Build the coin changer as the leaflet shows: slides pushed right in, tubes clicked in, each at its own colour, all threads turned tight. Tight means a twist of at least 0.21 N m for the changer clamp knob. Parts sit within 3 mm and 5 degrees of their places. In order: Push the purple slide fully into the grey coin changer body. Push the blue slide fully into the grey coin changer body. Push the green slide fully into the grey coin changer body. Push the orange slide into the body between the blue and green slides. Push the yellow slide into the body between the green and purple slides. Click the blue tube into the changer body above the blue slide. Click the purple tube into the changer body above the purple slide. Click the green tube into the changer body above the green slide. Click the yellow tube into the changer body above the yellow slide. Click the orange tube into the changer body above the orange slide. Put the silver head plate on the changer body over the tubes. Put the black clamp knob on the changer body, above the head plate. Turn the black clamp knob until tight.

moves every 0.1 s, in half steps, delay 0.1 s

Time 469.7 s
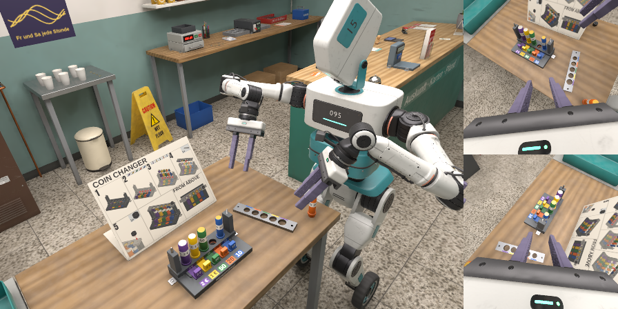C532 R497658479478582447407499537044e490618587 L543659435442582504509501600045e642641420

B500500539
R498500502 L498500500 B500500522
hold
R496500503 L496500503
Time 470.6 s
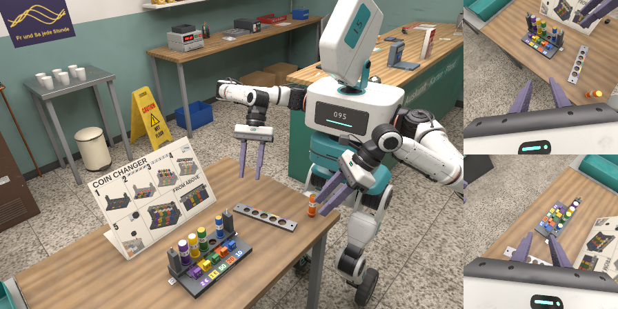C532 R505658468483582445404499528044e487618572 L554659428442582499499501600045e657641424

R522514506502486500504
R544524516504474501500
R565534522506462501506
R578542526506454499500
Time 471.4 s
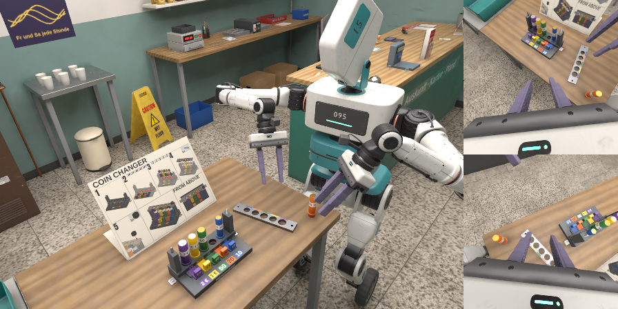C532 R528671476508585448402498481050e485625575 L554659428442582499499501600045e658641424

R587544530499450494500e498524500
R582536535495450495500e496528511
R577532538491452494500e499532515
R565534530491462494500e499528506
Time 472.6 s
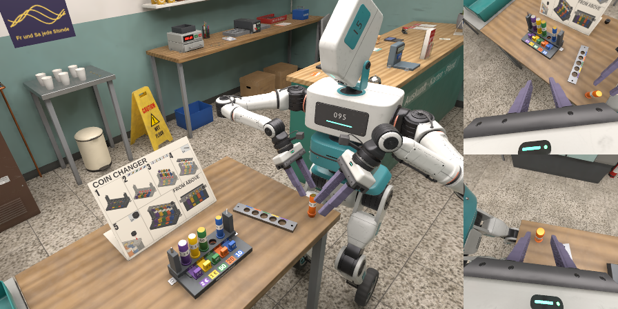C532 R560690486543580459431500428054e485637573 L554659428442582499499501600045e657642424

R509516492500504500500
R512522488500506500500
R514528487500506500500
R515528485500506500500
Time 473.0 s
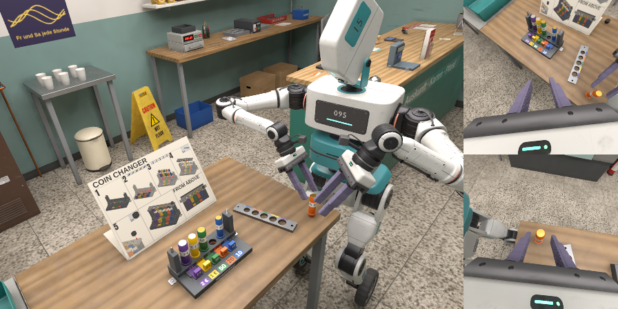C532 R562694484542580457429500430054e485638571 L554659428443582499499501600045e658640424

R515528485500508500500
R512524488
R509516492500504500500
R506508497
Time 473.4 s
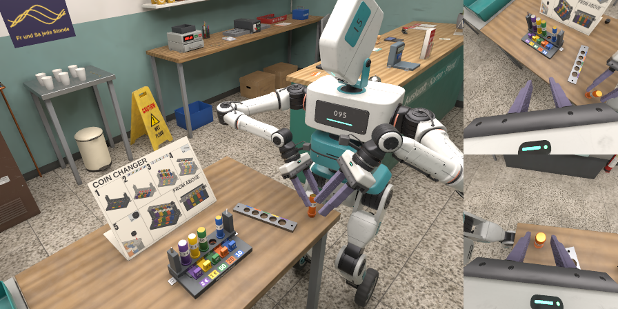C532 R565699481540580456426500433054e486642566 L554659428442582499499501600045e658640424

R502504500
hold
R500500500500500500460
R500500500500500500460
R500500500500500500460
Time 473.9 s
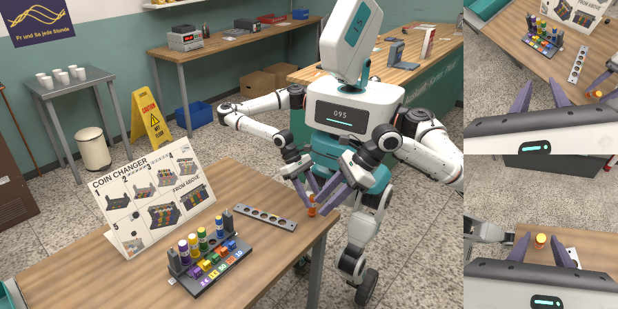C532 R566700481540580456425500434054e487642565 L554659428442582499499501600045e658640424

hold
R500500500500500500461
hold
hold
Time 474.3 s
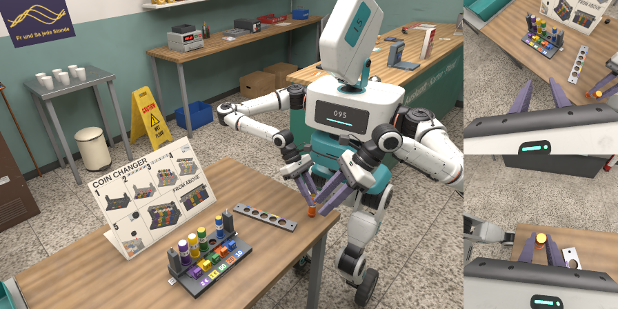C532 R566700481540580455425500434026e487643565 L554659428442582499499501600045e658640424

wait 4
R498486500
R496472499500502500500
R482458489498506500500
R465450478496512501500
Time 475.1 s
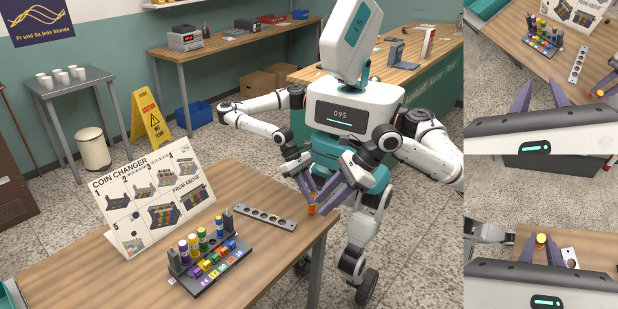C532 R565696481539580455424500435026e487641565 L554659428442582499499501600045e658640424

R443456466498518500500e495472515
R422466456498524500500e495478517
R411474448496530501500e497486515
R406476447496534501500e499488506
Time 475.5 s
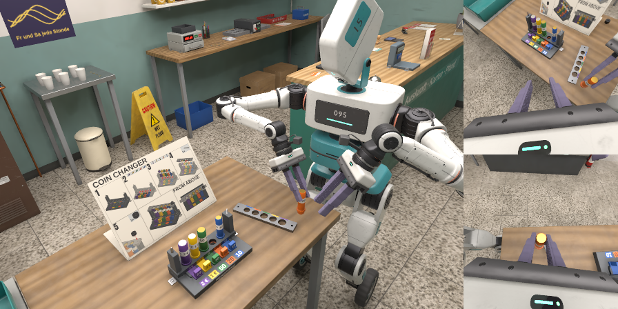C532 R551688472531580448415499447026e486636568 L554659428442582499499501600045e658640424

R404476447496538503500
R404480447498540502500
R402482447500542500500
R403484449500546500500
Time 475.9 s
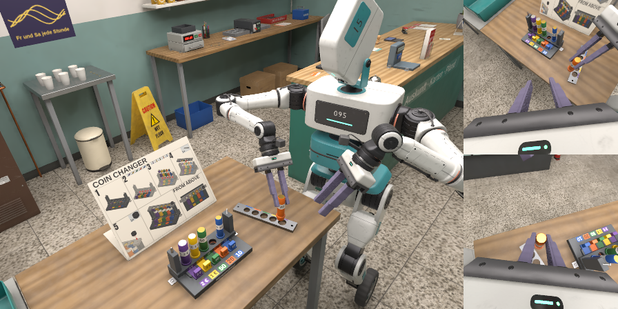C532 R530683460514579441403498474026e486634567 L554659428442582498499501600045e658640424

R401486450500548500500
R401486450500548498500e506486468
R400486454500550498500
R398488458500552500500
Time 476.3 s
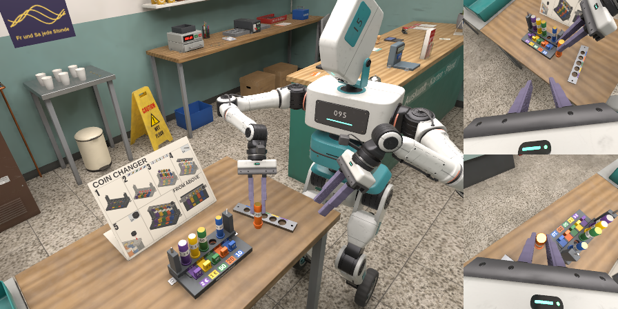C532 R505680447490580440401500515026e488631559 L554659428442582499499501600045e658640424

R399492462500552500500
R399494471500552500500
R400500489500552500500
R403508504498550500500
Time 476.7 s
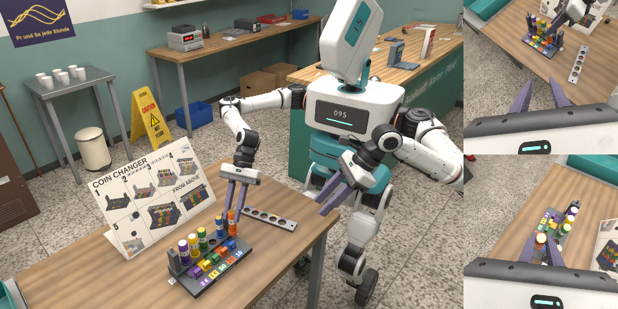C532 R485679441471580448412500548026e490630551 L554659428443582498499501600045e658640424

R417522514498542500500
R440532518500532500500
R468532512500518502500
R489528504
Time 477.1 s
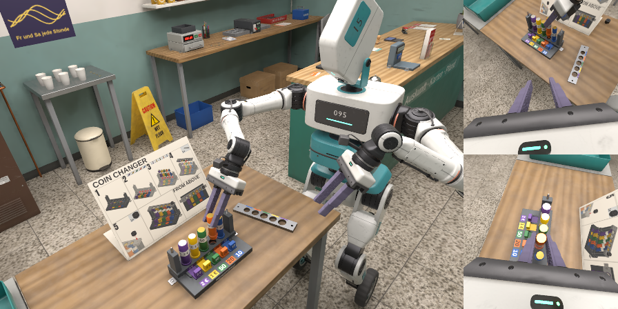C532 R469685443458580458430501571026e492632547 L554659428442582499499501600045e658640424

R500516502500500500500
hold
hold
hold
hold
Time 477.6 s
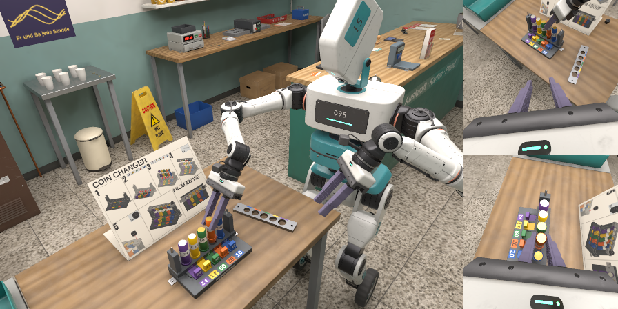C532 R469688444457580458431501572026e492634547 L554659428442582499499501600045e658640424

R502500498
R502504498
R502508500
R500510500
R500510500e500496498
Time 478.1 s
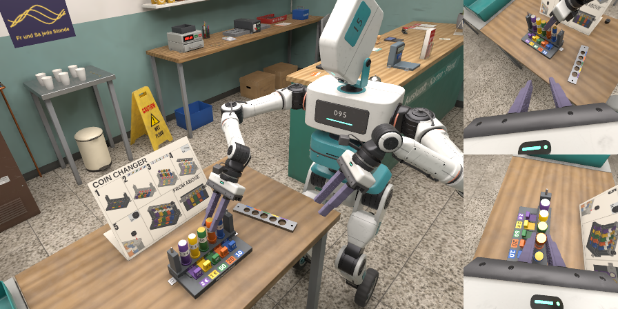C532 R469689443457580458430500572026e492634547 L554659428442582499499501600045e658640424

R500510500
R500512500
R500510500
R500508500
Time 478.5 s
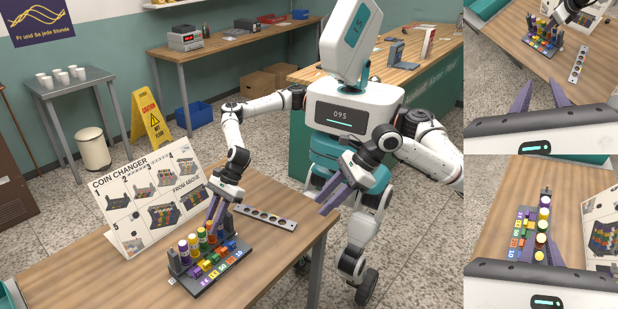C532 R469692443457580458431500572026e492634546 L554659428442582499499501600045e658641424

R500510500
R500510500
R500514500
R500520500
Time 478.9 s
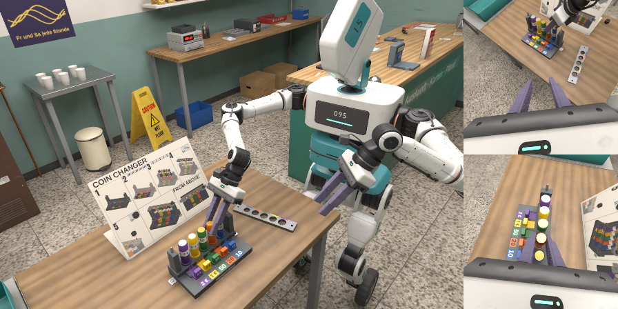C532 R469693443457580458431500572026e492635546 L554659428442582498499501600045e658641424

R500524500
R500530500
R500534500
R500540500
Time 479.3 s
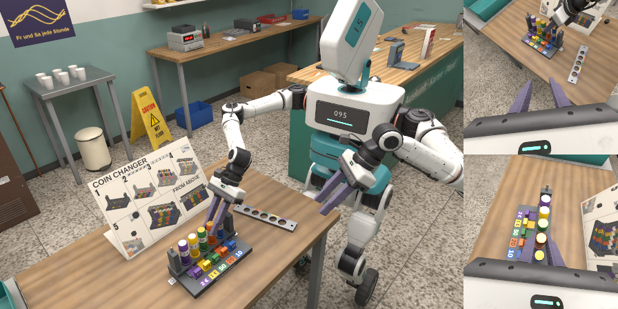C532 R469693443456579458431500572026e492635546 L554658428442582498499501600045e658641424

R500544500
R500548498
R500552500
R500558500
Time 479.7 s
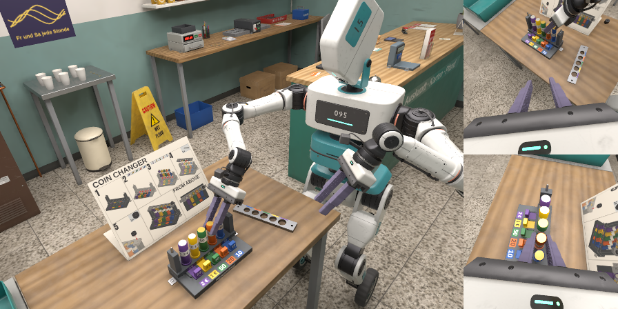C532 R469693443456579457431500572026e492636546 L555658429442582498499501600045e658641424

R498506498502500498500
hold
hold
hold
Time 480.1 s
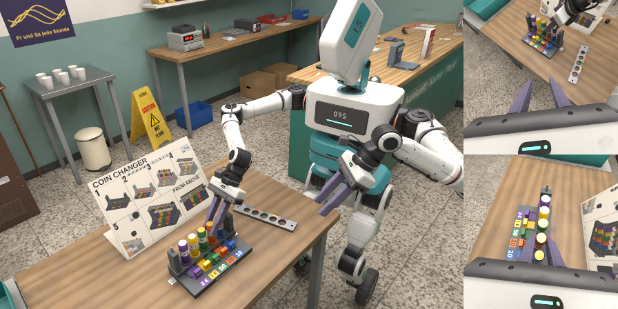C532 R469693443456579457430500572026e492636547 L554659428442582498499501600045e658641424

hold
hold
R502502500
R502500500503500495500
R502498500
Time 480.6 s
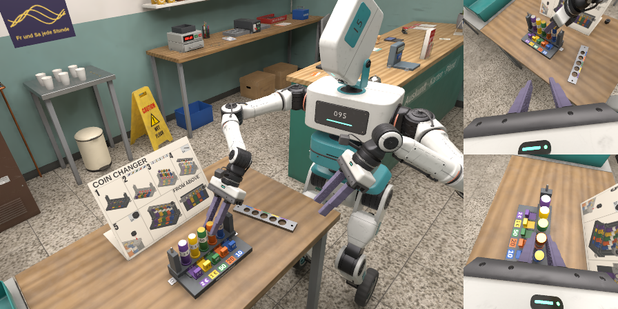C532 R469693443456579457430500572025e492636547 L554659428442582499499501600045e658641424

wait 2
R500500500502500498510
R500500500502500498508
hold
L500502500
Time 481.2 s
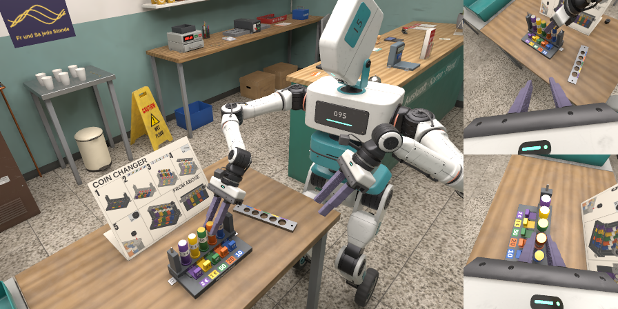C532 R469693443456579457430500572033e492635547 L554659428442582499499501600045e658641424

hold
hold
R502494500
R500480500
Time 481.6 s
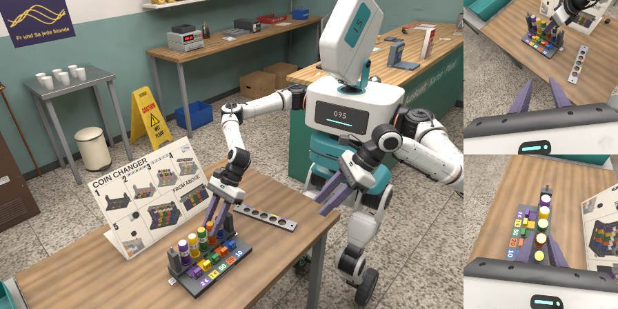C532 R469693443457580458430500572033e492635547 L554659428442582499499501600045e658641424

R505464503500494500504
R514452510498482500500
R526452517494468503512
R537464525493458503500
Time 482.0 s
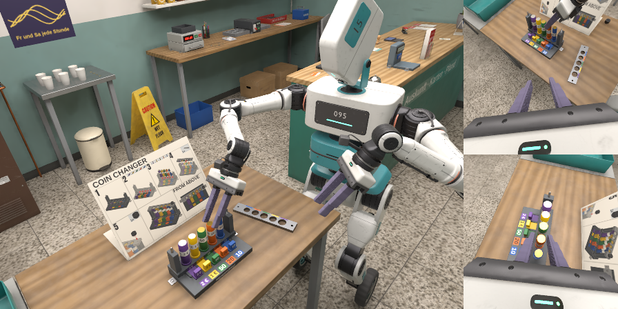C532 R471684445461579453424501565039e491632549 L554659428442582499499501600045e658641424

R543476533494452501507
R544486538496448501500
R545492542496446501505
R546498546498446498500
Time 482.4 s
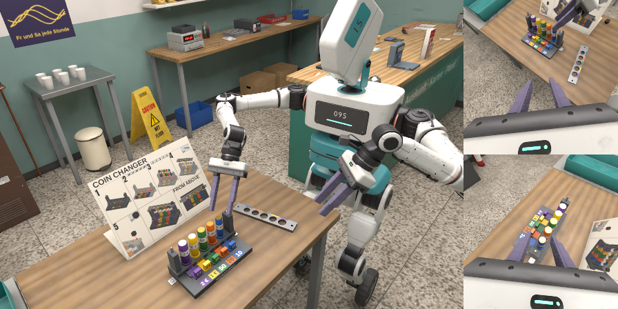C532 R480679453480576438405501532058e486632566 L554659428442582499499501600045e658641424

R544504551500448498504
R541506553500448500500
R541508555500448500504e502504553
R543510555500446500500
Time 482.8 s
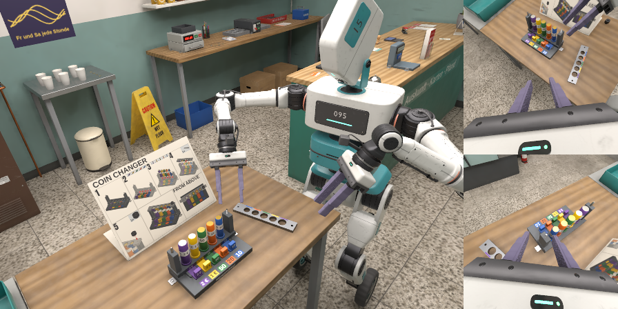C532 R489680464506576435400501493066e485635582 L554659428442582499499501600045e658641424

R542516551500446502503
R542524549502448502500
R542532547502448502500
R541538543502446502500
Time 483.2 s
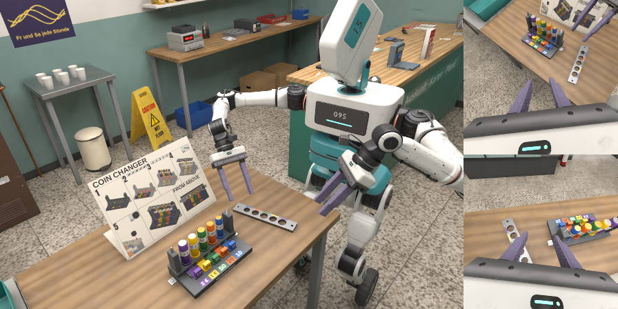C532 R499684476530576442411500455069e486637589 L554659428442582499499501600045e658641424

R542550539504446501500
R545558532505448503500
R541564525505454503500
R539564515505462503500
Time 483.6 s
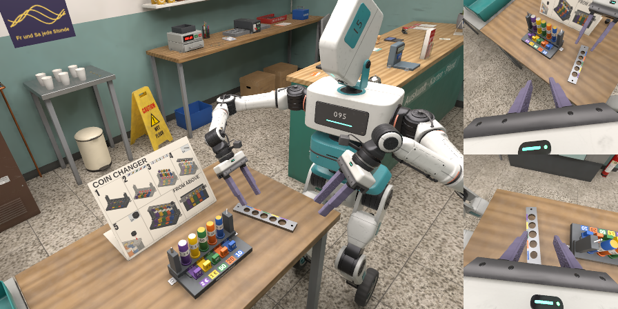C532 R508695484548578460436501423069e486642586 L554659428442582499499501600045e658641424

R533552504502476502500
R524536495502490502500
R513522495
R506508497500500500500
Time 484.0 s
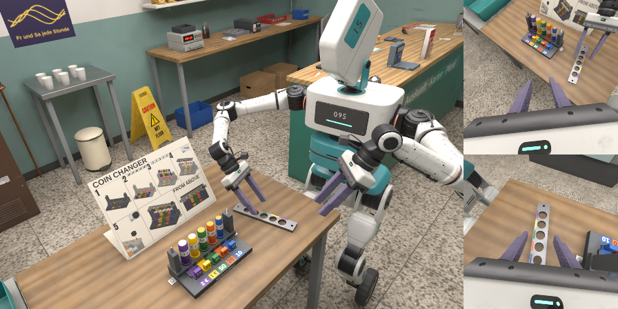C532 R515706485553579470448502414069e486646580 L554659428442582498499501600045e658641424

R500502500
hold
hold
R506508497
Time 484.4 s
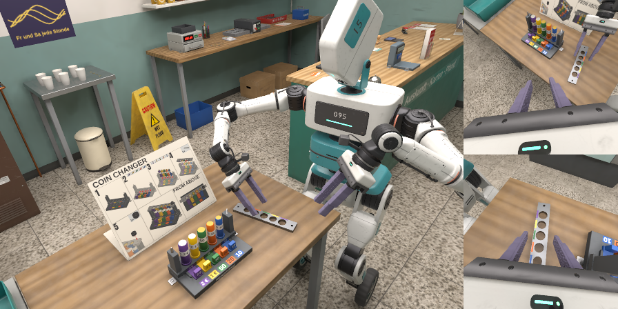C532 R515706484553579469448502415069e486647580 L554659428442582499499501600045e658641424

R511518494
R515528491498500502500e502506489
R516532489e502506491
R514530489e502510491
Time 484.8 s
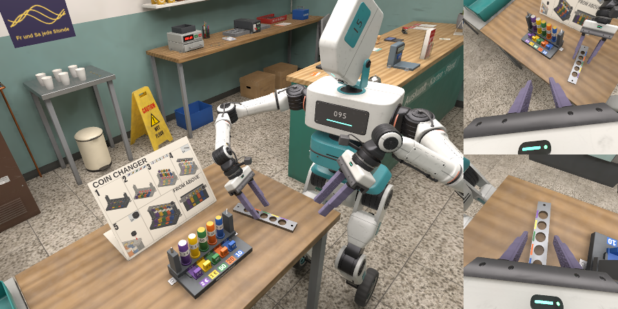C532 R517711483552579469448501415069e486648579 L554659428442582499499501600045e658641424

R511524494498500500500e501508494
R506512497e500502498
Re500500500
R500500500
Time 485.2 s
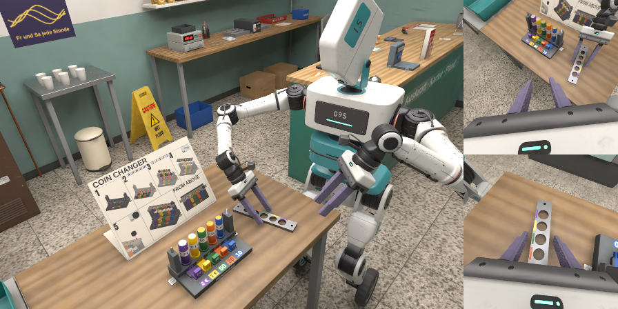C532 R519715482552579468448500414069e486649577 L554659428442582499499501600045e658641424

R500500500500500500460
R500500500500500500460
R500500500500500500460
hold
R500500500500500500460
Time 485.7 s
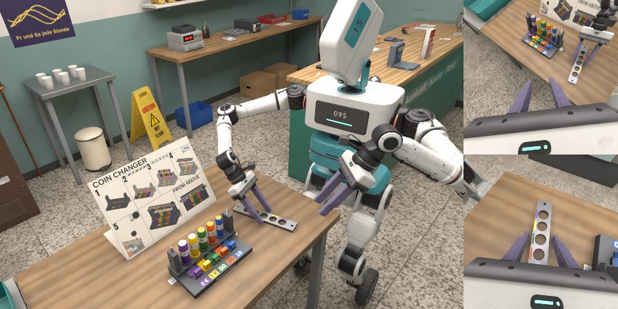C532 R519715482552579468448500414052e487649577 L554659428442582499499501600045e658641424

R500500500500500500490
R500500500500500500490
R500500500500500500490
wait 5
R500486500
R498468498500502500500
R495446493500510500500
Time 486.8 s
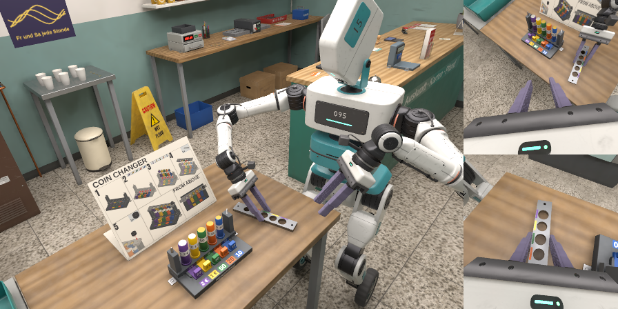C532 R519713482552579468448500415045e486649577 L554659428442582499499501600045e658641424

R491430485500518500500
R485418474500530500500
R479414467502542498500
R474416462500550498500
